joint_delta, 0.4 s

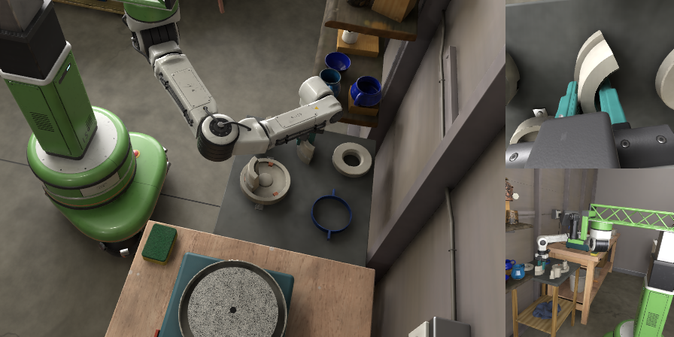R joints 54 85 -96 96 -96 84 128, 799 -36 50, 1 0 -100, 100 9 1, 27. Torso joints 328. Base. Camera 753 -964 1266, -7 54 -84, 98 20 5

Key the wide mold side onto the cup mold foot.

R513527520507531520428489 B500500500
